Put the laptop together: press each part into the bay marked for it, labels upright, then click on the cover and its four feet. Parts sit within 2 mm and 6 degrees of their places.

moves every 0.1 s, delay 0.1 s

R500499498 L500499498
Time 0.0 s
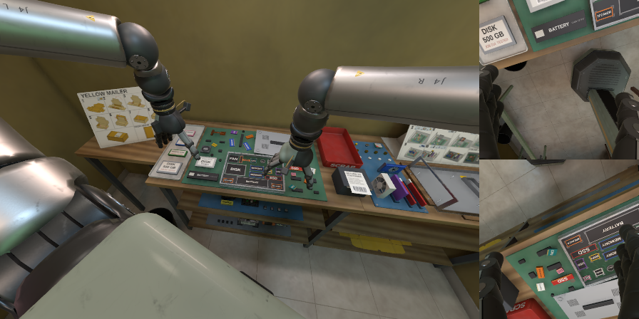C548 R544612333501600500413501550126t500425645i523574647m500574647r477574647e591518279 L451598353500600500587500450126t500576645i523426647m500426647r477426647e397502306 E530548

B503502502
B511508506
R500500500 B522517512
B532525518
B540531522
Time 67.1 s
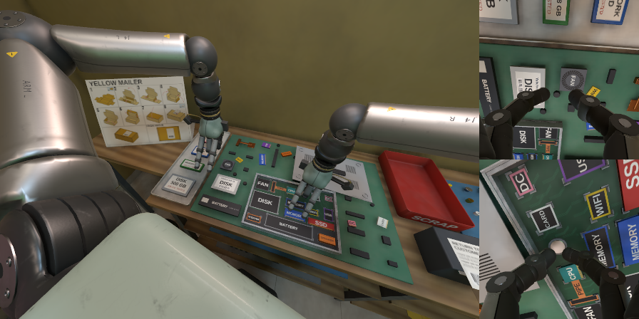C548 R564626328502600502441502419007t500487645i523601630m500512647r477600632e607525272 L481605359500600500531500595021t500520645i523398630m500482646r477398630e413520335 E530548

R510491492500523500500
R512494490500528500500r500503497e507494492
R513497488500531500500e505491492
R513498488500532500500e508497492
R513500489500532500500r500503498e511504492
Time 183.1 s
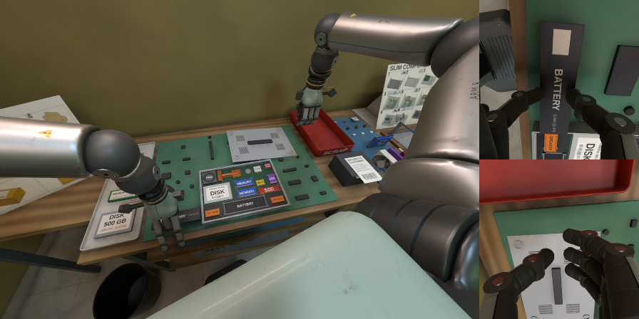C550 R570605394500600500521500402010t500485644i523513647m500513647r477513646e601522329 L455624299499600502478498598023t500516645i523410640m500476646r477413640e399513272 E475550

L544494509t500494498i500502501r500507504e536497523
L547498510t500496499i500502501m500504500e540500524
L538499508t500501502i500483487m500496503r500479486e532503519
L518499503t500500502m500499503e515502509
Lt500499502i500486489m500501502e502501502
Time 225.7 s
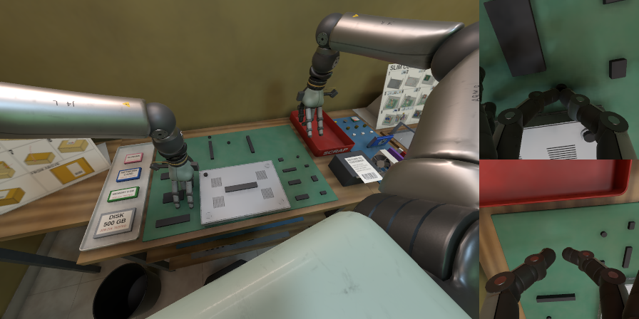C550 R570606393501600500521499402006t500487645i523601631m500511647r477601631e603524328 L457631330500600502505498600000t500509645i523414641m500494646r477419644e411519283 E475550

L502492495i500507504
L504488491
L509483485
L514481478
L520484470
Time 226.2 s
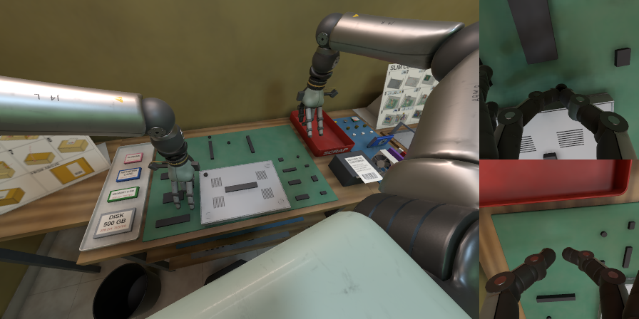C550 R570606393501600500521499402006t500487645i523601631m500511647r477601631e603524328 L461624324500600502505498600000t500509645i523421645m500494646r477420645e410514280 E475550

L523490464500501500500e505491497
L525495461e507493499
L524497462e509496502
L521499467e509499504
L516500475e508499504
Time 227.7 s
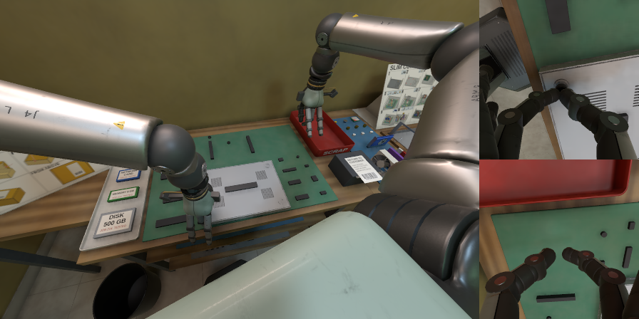C550 R570606393501600500521499402006t500487645i523601631m500511647r477601631e602524328 L477623300500600502506498600000t500509645i523421645m500494646r477420645e416512282 E475550

L500504498
L500504498
L500505499
L500505499
L499506499
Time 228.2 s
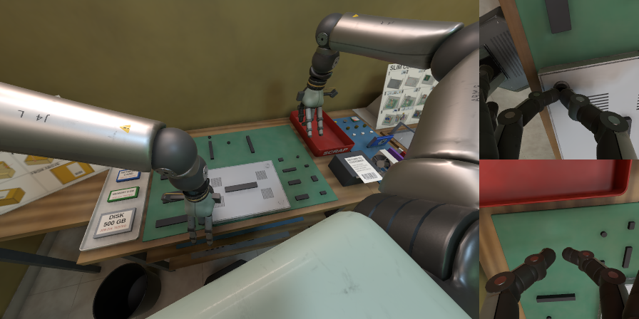C550 R570606393501600500521499402006t500487645i523601631m500511647r477601631e602524329 L477625300500600502506498600000t500509645i523421645m500494646r477420645e416513283 E475550

L499509499
L499511499
L499512498
L499512498
hold
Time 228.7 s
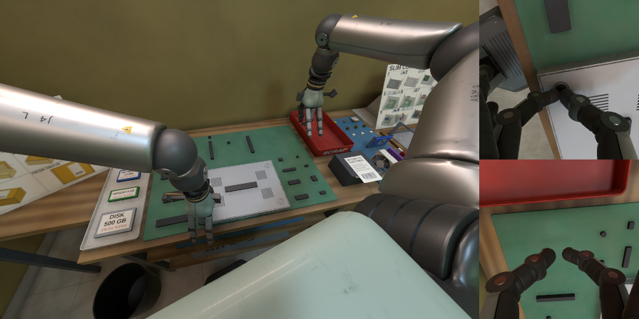C550 R570606394501600500521500402006t500487645i523601631m500511647r477601631e602524329 L477625301500600503506497600000t500509644i523421645m500493645r477420645e416514284 E475550

hold
R496500499500501500500 L499505498500500500500t500495498i500498499m500509497r500498499
R490501499500502500500 L500500498t500499499i500489494m500503499r500490494
R481502498500503500500 L500497499t500504501i500483489m500496501r500486492
R473504497501505500500 L499495499t500506501m500493501r500483488
R464505497501507500500 L496490501i500487491r500486489
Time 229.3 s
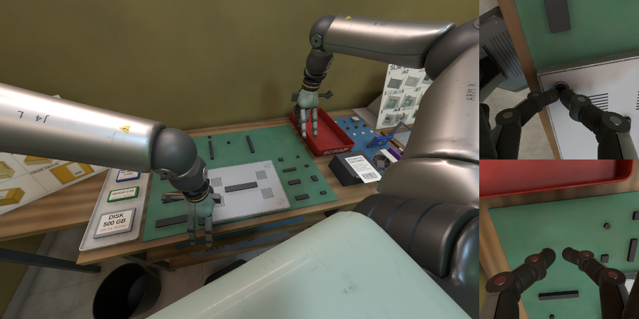C550 R563607393501600500516500401006t500487645i523601631m500511647r477601631e600524330 L477624300500600503506497600004t500512644i523407637m500490646r477405636e416513282 E475550

R456507497500508500500 L492486503500499500500i500491493
R452509496500508500500 L484486508500497500500i500494495r500492493
R449510496501509500500 L476486513500496500500i500498498
R451509497501509500500 L467486517500495500500r500496496e480494484
R452509497501509501500 L461487521499494500500i500497498r500499499e479494482
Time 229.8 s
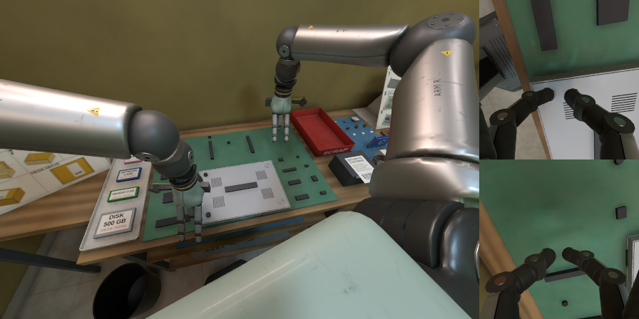C550 R537613392501600501500501400006t500487645i523601631m500511647r477601631e585524338 L467617306500600503500497600011t500515645i523401632m500486646r477397629e408509276 E475550

R451509496500509501500e464502512 L457486524499494500500i500496496e480496483
R452509497500509501500e462502512 L456487524500494500500i500497497r500498498e482498485
R450509497501509500500 L455487525500493500500
R450509496501509500500 L456488525500493500500
R452509496500509500500 L457488524499493501500
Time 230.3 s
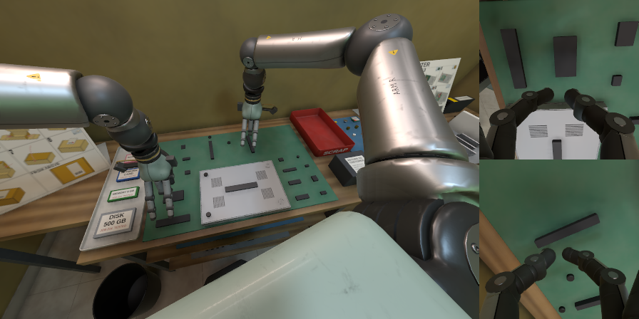C550 R510618390501600501482501402006t500487645i523601631m500511647r477601631e565526344 L443610320500600501488499599011t500515645i523397629m500486646r477399631e398508267 E475550

R455509497500509501500 L459489523499494501500
R462507497501507501500 L466490519500495500500
R470505497501505500500 L473491515500495500500
R480503497501504500500 L483494509
R489503498 L490496505500499501500
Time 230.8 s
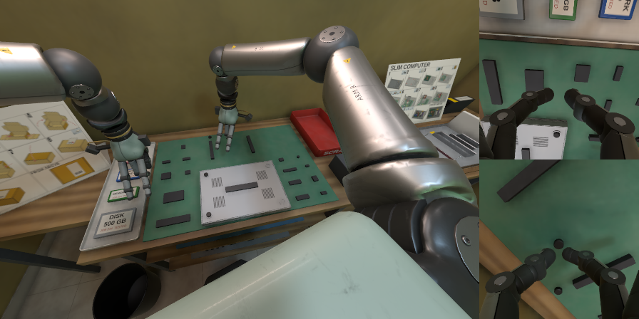C550 R492622389501600502470502405006t500487645i523601631m500511647r477601631e549530346 L427605330500600500479500598011t500515645i523397629m500486646r477399631e397508265 E475550

R496504499
R499504499
R501502499500500500500
L500499499
hold
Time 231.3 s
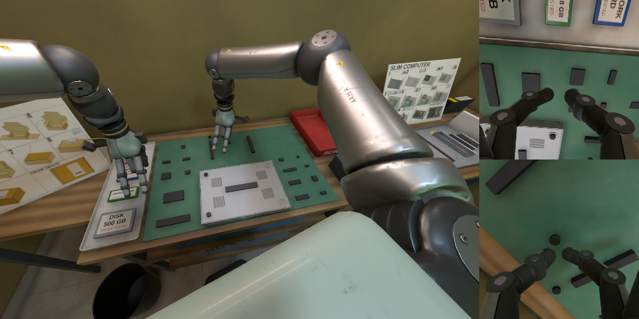C550 R490624389501600502469502405006t500487645i523601631m500511647r477601631e547532346 L425605331499600500479500598011t500515645i523397629m500486646r477399631e397508266 E475550

R500499499
R500500499
R501504500
R501509501500501500500
R501512501
R501512500
R501509500
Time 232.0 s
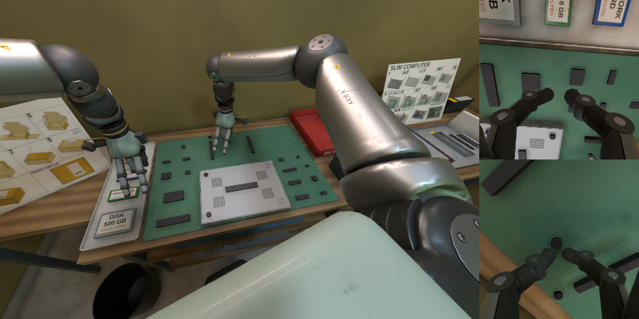C550 R490629390501600502469502405006t500487645i523601631m500511647r477601631e547535346 L425605331499600500479500598011t500515645i523397629m500486646r477399631e397508266 E475550

R501506499
R500504498
hold
R500500499
hold
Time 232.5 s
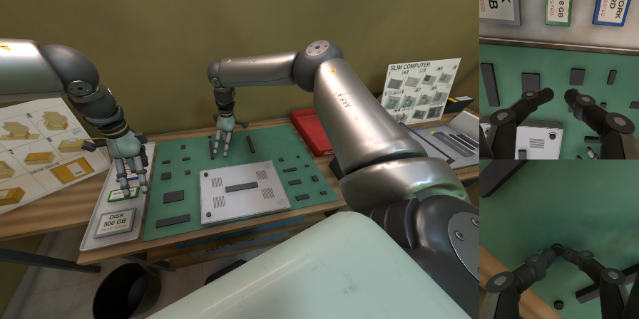C550 R490631390501600502469502405006t500487645i523601631m500511647r477601631e546536347 L425605331499600500479500598011t500515645i523397629m500486646r477399631e397508266 E475550

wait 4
R501500499
hold
hold
Rt500499501
hold
Rt500501500i500502498m500498500r500502498
Rt500505500m500495500
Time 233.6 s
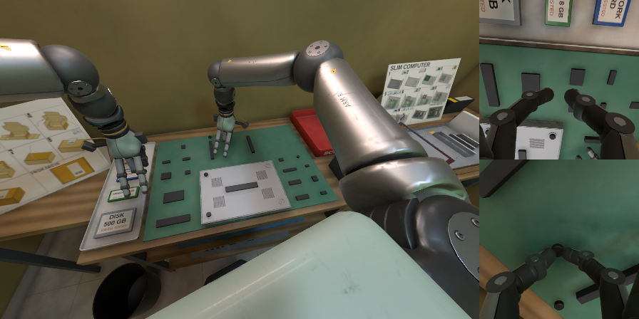C550 R491631390501600502469502405006t500487645i523601631m500511647r477601631e547536347 L425605331499600500479500598011t500515645i523397629m500486646r477399631e397508266 E475550

hold
Rt500505500m500499500
Rt500502500m500497499
Rt500504498i500501499m500492497r500501499
Rt500505497i500498501m500489495r500499501
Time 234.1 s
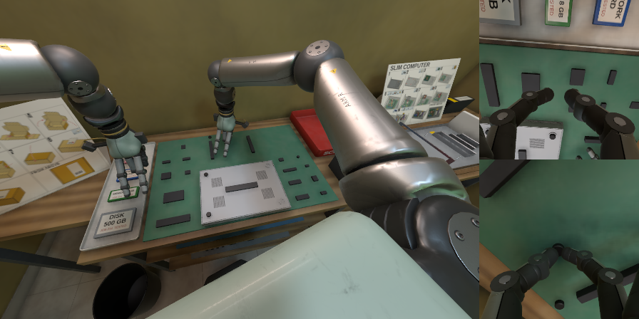C550 R491631391501600502469502405001t500490645i523600631m500509647r477600632e547536347 L425605331499600500479500598011t500515645i523397629m500486646r477399631e397508266 E475550

Rt500506497i500497503m500489495r500497503
Rt500506498i500496503m500490496r500495504
Rt500507497i500496503m500489495r500494505
Ri500495504r500494504
Ri500493505r500495504
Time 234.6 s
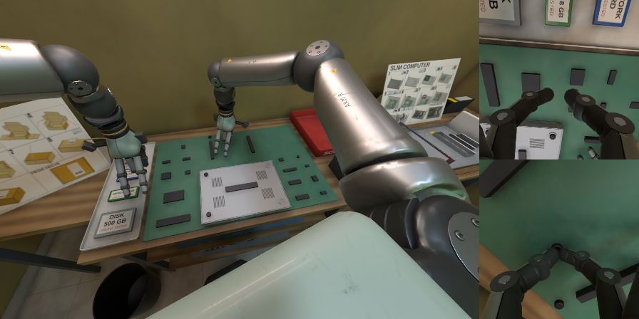C550 R491631391501600502469502405000t500491645i523593637m500507646r477593637e546536347 L425605331499600500479500598011t500515645i523397629m500486646r477399631e397508266 E475550

hold
Ri500497502r500499500
hold
Ri500499501r500498501
R501499499r500495503
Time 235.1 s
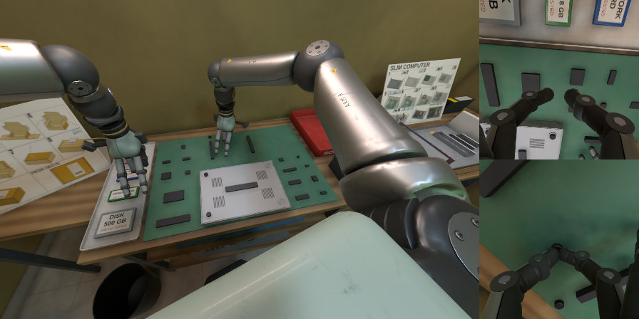C550 R491631391501600502469502405000t500491645i523589640m500507646r477588640e546536347 L425605331499600500479500598011t500515645i523397629m500486646r477399631e397508266 E475550

R501496498
R503492496i500500499r500495502
R506488493
R513483487r500497501e515487498
R519480481r500496502 Le502499501
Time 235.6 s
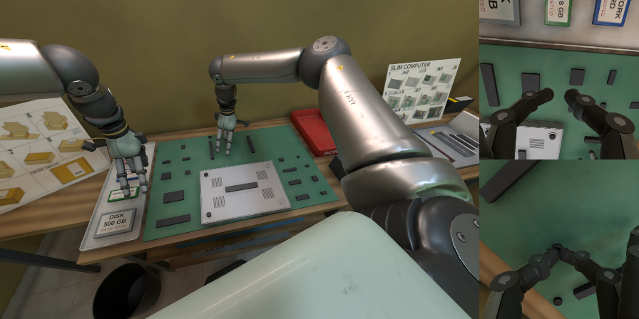C550 R494626387501600502469502405000t500491645i523584643m500507646r477581643e552532346 L425605331499600500479500598011t500515645i523397629m500486646r477399631e397507265 E475550

R526483475e533483495
R531490471500501500500e536486494
R534495468e538491493
R535497466e540496492
R534498467e538500491
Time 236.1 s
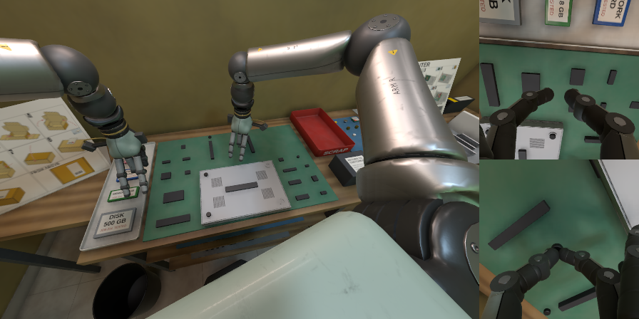C550 R510622372501600502468502405000t500491645i523584643m500507646r477578645e573525342 L425605331499600500479500598011t500515645i523397629m500486646r477399631e397507266 E475550

R534499467e538501489
R534500467
R532499468
R527499473
R520499480
